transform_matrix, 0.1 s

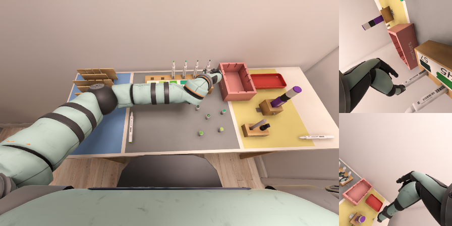R 421 -399 519, 0 0 -100, 100 0 0, 61, tips 13 -10 103, 13 88 104, 5 38 72. L 528 -176 132, 94 1 -35, -2 100 -2, 14, tips 13 -21 104, 12 -59 105, 6 -36 62. Base. Head 0 57. Camera 122 -2 552, 43 0 -90, 0 -100 0
right matrix: 0.002 1.000 -0.001 0.421 1.000 -0.002 -0.001 -0.399 -0.001 -0.001 -1.000 0.519; gripper: 0.061; thumb: 0.013 -0.010 0.103; index: 0.013 0.088 0.104; middle: 0.005 0.038 0.072
left matrix: -0.346 -0.017 0.938 0.528 -0.020 1.000 0.011 -0.176 -0.938 -0.015 -0.346 0.132; gripper: 0.014; thumb: 0.013 -0.021 0.104; index: 0.012 -0.059 0.105; middle: 0.006 -0.036 0.062
base: 0.000 0.000 0.000
head: 0.000 0.999

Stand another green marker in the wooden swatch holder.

right matrix: 0.001 1.000 -0.001 0.421 1.000 -0.001 -0.001 -0.399 -0.001 -0.001 -1.000 0.519; gripper: 0.060; index: 0.013 0.089 0.104; middle: 0.005 0.036 0.065
left middle: 0.005 -0.036 0.062
